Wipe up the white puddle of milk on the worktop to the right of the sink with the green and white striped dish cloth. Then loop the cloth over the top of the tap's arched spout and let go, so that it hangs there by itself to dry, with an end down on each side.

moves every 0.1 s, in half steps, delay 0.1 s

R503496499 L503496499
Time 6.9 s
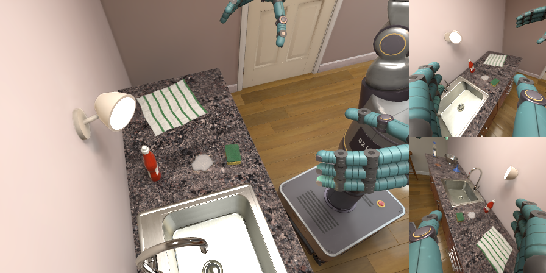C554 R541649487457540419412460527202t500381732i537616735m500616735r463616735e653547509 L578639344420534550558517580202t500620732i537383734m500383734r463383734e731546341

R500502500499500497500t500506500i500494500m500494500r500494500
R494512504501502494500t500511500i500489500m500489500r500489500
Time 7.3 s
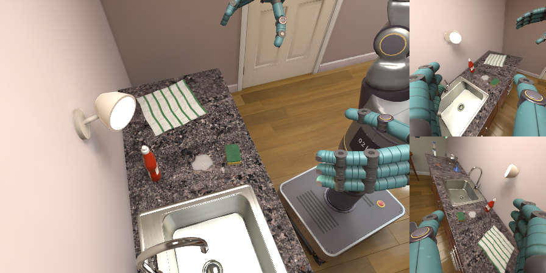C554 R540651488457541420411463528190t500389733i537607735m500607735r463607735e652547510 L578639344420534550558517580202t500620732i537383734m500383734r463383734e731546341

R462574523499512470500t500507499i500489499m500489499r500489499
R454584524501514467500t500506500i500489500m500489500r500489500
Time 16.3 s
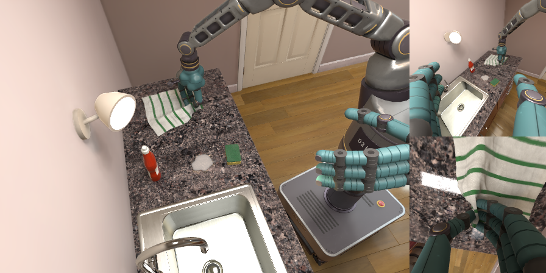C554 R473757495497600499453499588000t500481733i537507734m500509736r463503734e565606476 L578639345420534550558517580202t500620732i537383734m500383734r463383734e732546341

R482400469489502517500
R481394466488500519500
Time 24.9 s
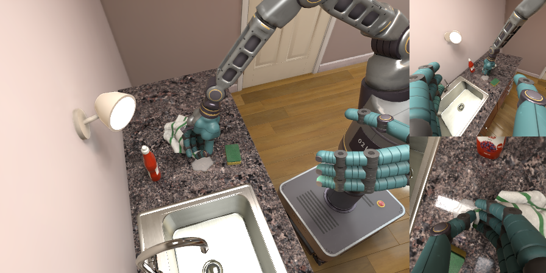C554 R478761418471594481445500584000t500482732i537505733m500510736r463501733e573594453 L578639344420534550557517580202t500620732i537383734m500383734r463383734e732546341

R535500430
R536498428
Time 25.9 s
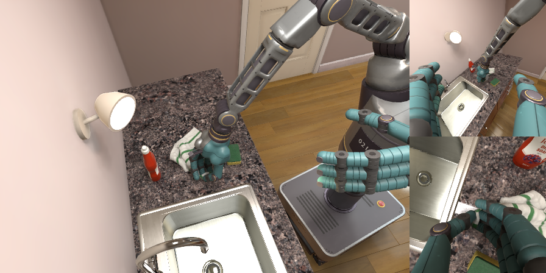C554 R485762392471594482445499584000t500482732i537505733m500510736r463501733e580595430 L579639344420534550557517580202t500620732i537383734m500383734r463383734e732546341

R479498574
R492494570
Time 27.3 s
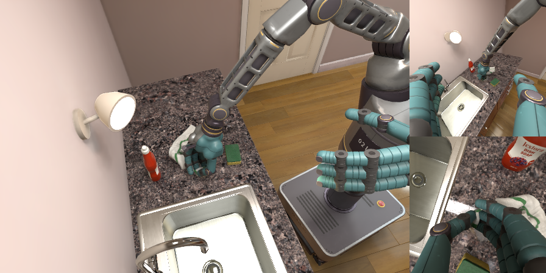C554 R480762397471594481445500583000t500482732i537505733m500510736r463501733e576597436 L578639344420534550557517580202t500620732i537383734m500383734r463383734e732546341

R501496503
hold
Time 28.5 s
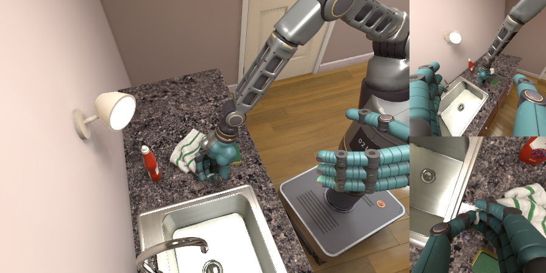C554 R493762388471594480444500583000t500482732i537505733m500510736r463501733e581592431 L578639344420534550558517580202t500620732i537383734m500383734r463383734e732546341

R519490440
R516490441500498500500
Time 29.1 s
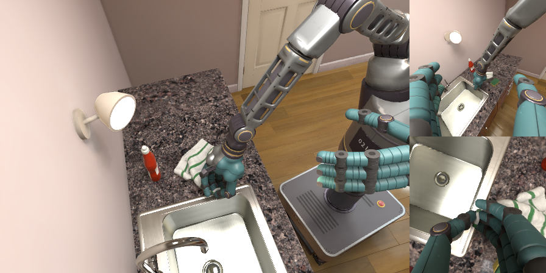C554 R498761369471594480442500582000t500482732i537505733m500510736r463501733e587593418 L578639344420534550557517580202t500620732i537383734m500383734r463383734e732546341

R513488442496496503500
R513476442496498504500
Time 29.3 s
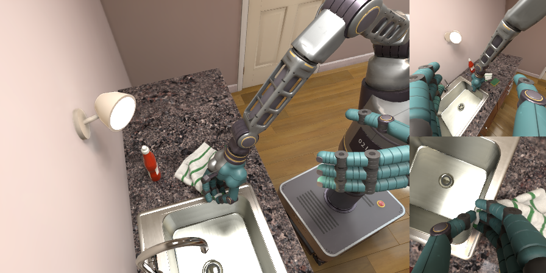C554 R500761363471593479441500581000t500482732i537505733m500510736r463501733e589594414 L578639344420534550557517580202t500620732i537383734m500383734r463383734e732546341

R514462445496496504500
R513448442496496504500
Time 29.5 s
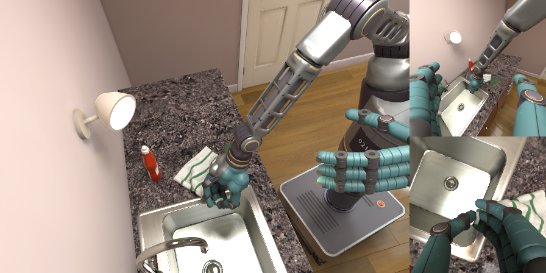C554 R500759359470593478441500580000t500482732i537505733m500510736r463501733e591594411 L578639344420534550558517580202t500620732i537383734m500383734r463383734e732546341

R509432446495496506500
R508422453495496506500
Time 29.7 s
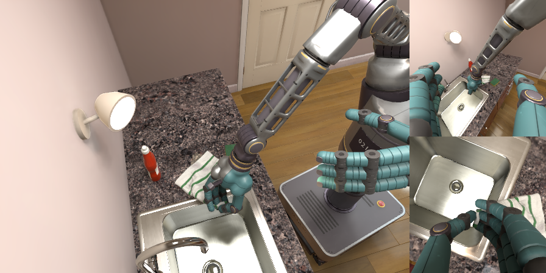C554 R502753351469592476439500579000t500482732i537505733m500510736r463501733e595591409 L579639344420534550558517580202t500620732i537383734m500383734r463383734e732546341

R503412462495496506500
R500408469495496506500
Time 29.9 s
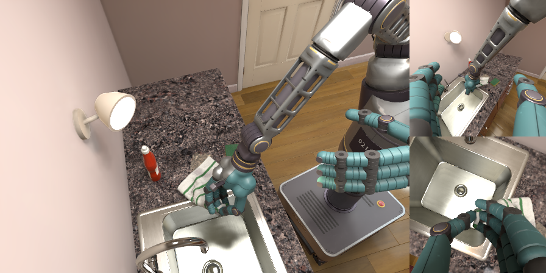C554 R503745346467591474438500579000t500482732i537505733m500510736r463501733e598588408 L578639344420534550558517580202t500620732i537383734m500383734r463383734e732546341

R491396478495498506500
R488388483495498506500
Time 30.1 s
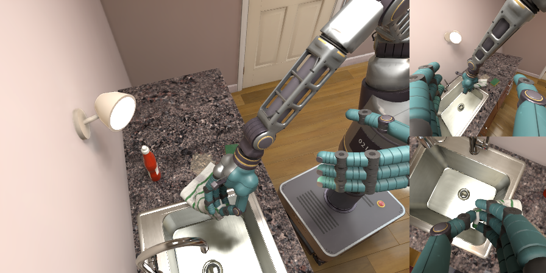C554 R502736343465589472437500578000t500482732i537505733m500510736r463501733e602583409 L579639344420534550558517580202t500620732i537383734m500383734r463383734e732546341

R485380490495498506500
R485380495495498506500
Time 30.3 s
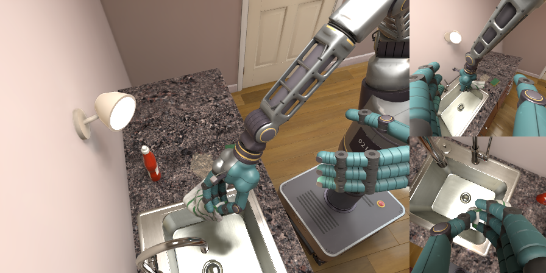C554 R501725341463588470437500577000t500482732i537505733m500510736r463501733e606578411 L578639344420534550558517580202t500620732i537383734m500383734r463383734e731546341

R482378496495498506500
R482378496494498508500
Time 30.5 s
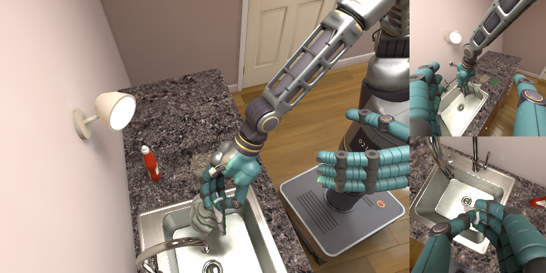C554 R499713340461587468436500577000t500482732i537505733m500510736r463501733e610573414 L579639344420534550558517580202t500620732i537383734m500383734r463383734e731546341

R479380496494498508500
R482382496494498508500
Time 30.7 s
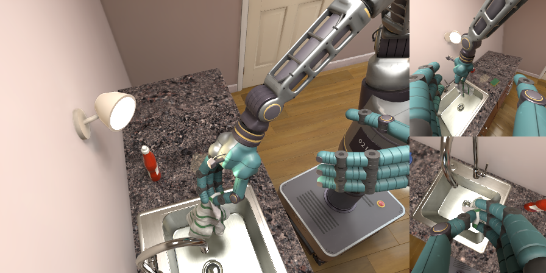C554 R498704340460585466436500577000t500482732i537505733m500510736r463501733e613569417 L579639344420534550558517580202t500620732i537383734m500383734r463383734e731546341

R484388496495500506500
R486398497495500506500
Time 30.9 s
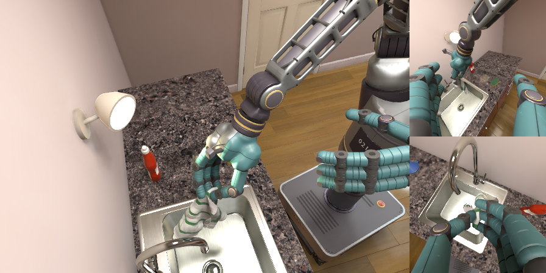C554 R496692339458583464435500576000t500482732i537505733m500510736r463501733e616565421 L578639344420534550558517580202t500620732i537383734m500383734r463383734e731546341

R487422498
R493452501498498504500
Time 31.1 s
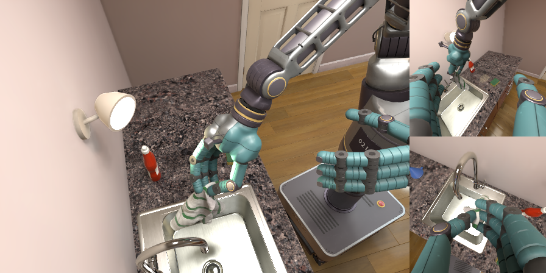C554 R494679338456582462435500576000t500482732i537505733m500510736r463501733e619562423 L579639344420534550558517580202t500620732i537383734m500383734r463383734e731546341

R497476501
R501492503499500502500
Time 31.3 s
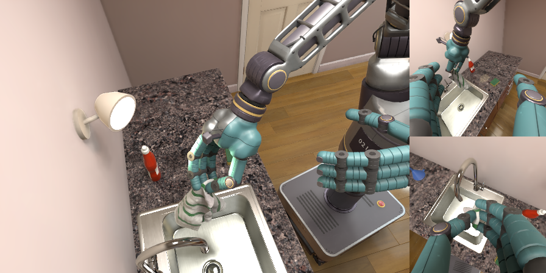C554 R493676338456581462435500576000t500482732i537505733m500510736r463501733e620561424 L579639344420534550558517580202t500620732i537383734m500383734r463383734e731546341

hold
hold
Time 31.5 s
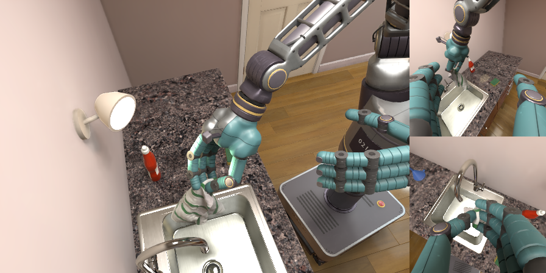C554 R493675338456581462435500576000t500482732i537505733m500510736r463501733e620561424 L578639344420534550558517580202t500620732i537383734m500383734r463383734e731546341

hold
hold
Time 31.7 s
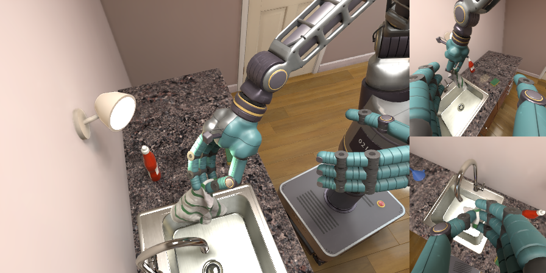C554 R493676338455581462435500576000t500482732i537505733m500510736r463501733e620561424 L579639344420534550558517580202t500620732i537383734m500383734r463383734e731546341

hold
R500496504
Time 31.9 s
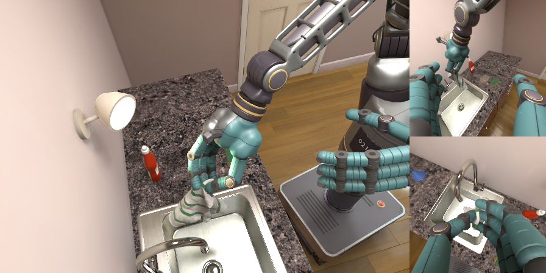C554 R493676338455581462435500576000t500482732i537505733m500510736r463501733e620561424 L579639344420534550558517580202t500620732i537383734m500383734r463383734e732546341

hold
R502496505
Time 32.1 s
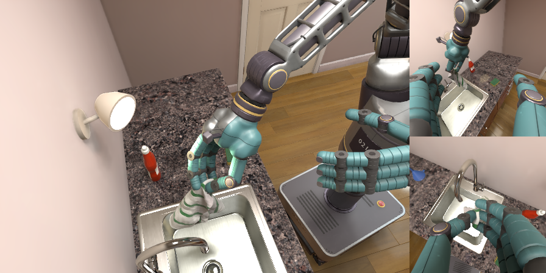C554 R493676338455581462435500576000t500482732i537505733m500510736r463501733e620561424 L578639344420534550558517580202t500620732i537383734m500383734r463383734e732546341

hold
hold
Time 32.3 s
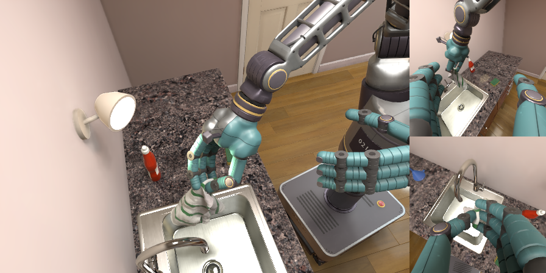C554 R493676338455581462435500576000t500482732i537505733m500510736r463501733e620561424 L578639344420534550558517580202t500620732i537383734m500383734r463383734e732546341

hold
hold
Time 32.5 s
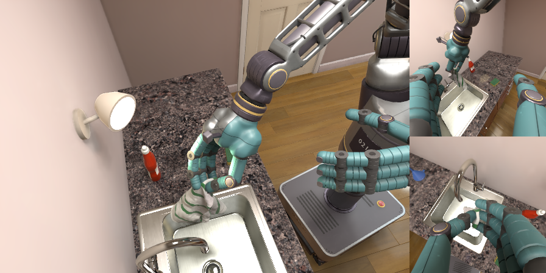C554 R493676338455581462435500576000t500482732i537505733m500510736r463501733e620561424 L579639344420534550558517580202t500620732i537383734m500383734r463383734e732546341

hold
hold
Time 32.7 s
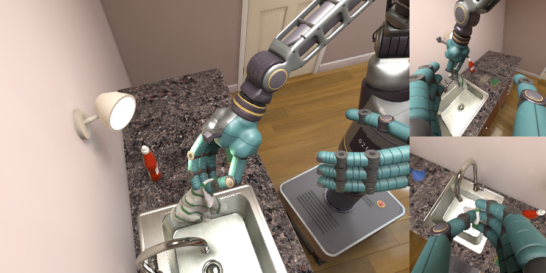C554 R493676338455581462435500576000t500482732i537505733m500510736r463501733e620561424 L579639344420534550558517580202t500620732i537383734m500383734r463383734e732546341

hold
hold
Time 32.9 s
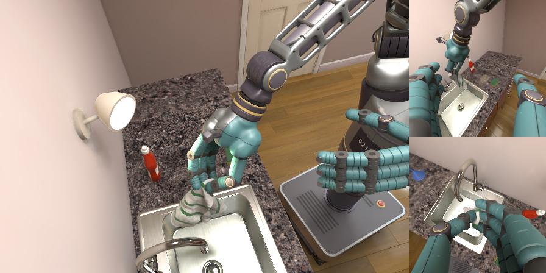C554 R493676338455581462435500576000t500482732i537505733m500510736r463501733e620561424 L578639344420534550558517580202t500620732i537383734m500383734r463383734e732546341

hold
hold
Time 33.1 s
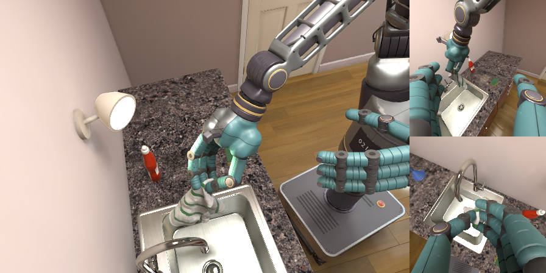C554 R493676338455581462435500576000t500482732i537505733m500510736r463501733e620561424 L579639344420534550558517580202t500620732i537383734m500383734r463383734e732546341

hold
hold
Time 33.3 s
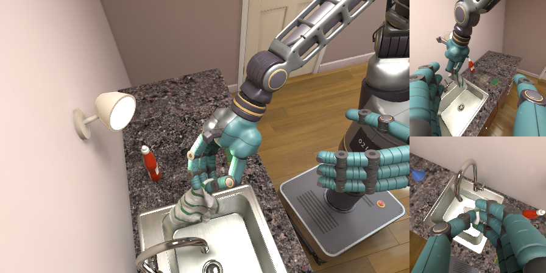C554 R493676338455581462435500576000t500482732i537505733m500510736r463501733e620561424 L579639344420534550558517580202t500620732i537383734m500383734r463383734e732546341

hold
hold
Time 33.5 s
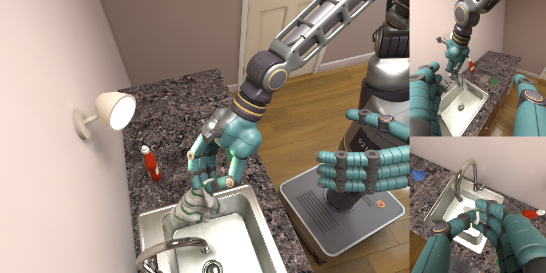C554 R493676338455581462435500576000t500482732i537505733m500510736r463501733e620561424 L579639344420534550558517580202t500620732i537383734m500383734r463383734e732546341

hold
hold
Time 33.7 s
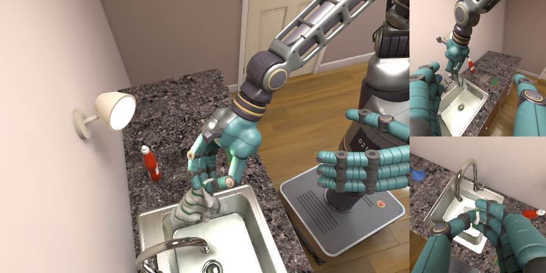C554 R493676338455581462435500576000t500482732i537505733m500510736r463501733e620561424 L579639344420534550558517580202t500620732i537383734m500383734r463383734e732546341

hold
hold
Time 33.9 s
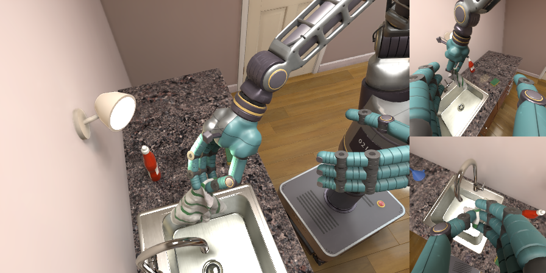C554 R493676338455581462435500576000t500482732i537505733m500510736r463501733e620561424 L579639344420534550558517580202t500620732i537383734m500383734r463383734e732546341

hold
hold
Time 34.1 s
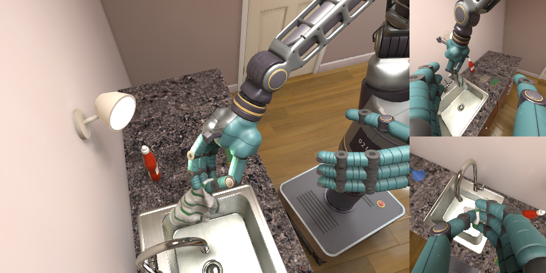C554 R493676338455581462435500576000t500482732i537505733m500510736r463501733e620561424 L579639344420534550558517580202t500620732i537383734m500383734r463383734e732546341

hold
hold
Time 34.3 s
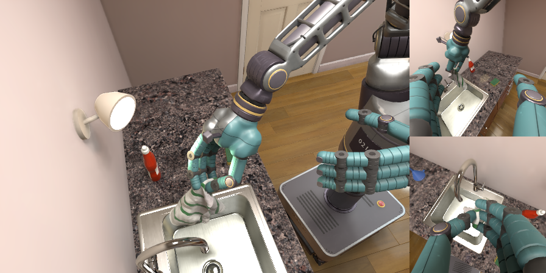C554 R493676338455581462435500576000t500482732i537505733m500510736r463501733e620561424 L579639344420534550558517580202t500620732i537383734m500383734r463383734e732546341

hold
hold
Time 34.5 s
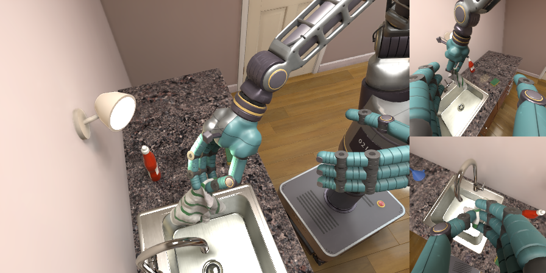C554 R493676338455581462435500576000t500482732i537505733m500510736r463501733e620561424 L579639344420534550558517580202t500620732i537383734m500383734r463383734e732546341

hold
hold
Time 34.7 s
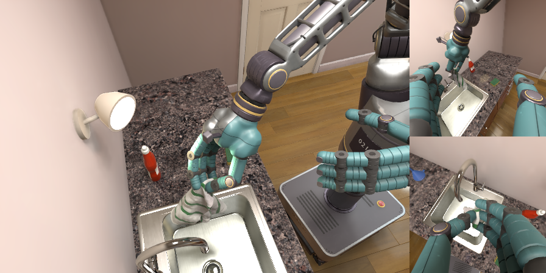C554 R493676338455581462435500576000t500482732i537505733m500510736r463501733e620561424 L579639344420534550558517580202t500620732i537383734m500383734r463383734e732546341

hold
R497484501
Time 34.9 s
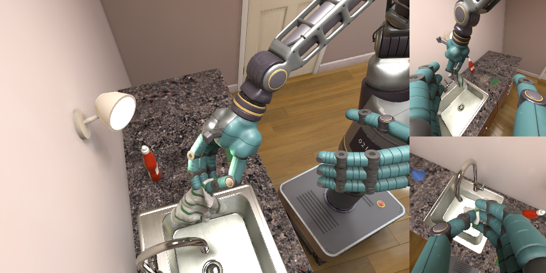C554 R493676338455581462435500576000t500482732i537505733m500510736r463501733e620561424 L579639344420534550558517580202t500620732i537383734m500383734r463383734e732546341

R495466497497500501500
R489436490496500504500
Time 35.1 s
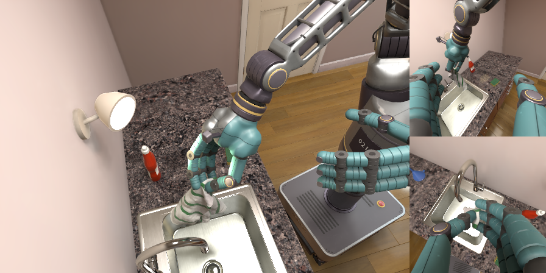C554 R493674338455581462435500576000t500482732i537505733m500510736r463501733e620561424 L578639344420534550558517580202t500620732i537383734m500383734r463383734e732546341

R486412484495500506500
R481392479494500508500
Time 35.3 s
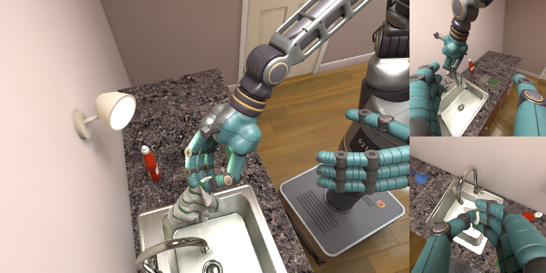C554 R491668336454579460435500576000t500482732i537505733m500510736r463501733e621560425 L578639344420534550558517580202t500620732i537383734m500383734r463383734e732546341

R479384479494500508500
R478380476494500508500
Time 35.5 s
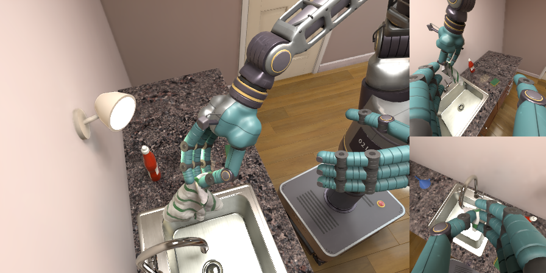C554 R490660335453578459435500576000t500482732i537505733m500510736r463501733e623559426 L579639344420534550558517580202t500620732i537383734m500383734r463383734e732546341

R478380476494500508500
R478382476494500508500
